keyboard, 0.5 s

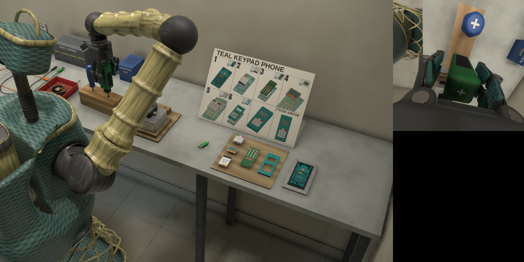R -367 1015 1520, 0 100 -1, 53 0 85, 68. Base. Camera 1192, 1 65 76, 100 -1 0

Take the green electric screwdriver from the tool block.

> f1 x38
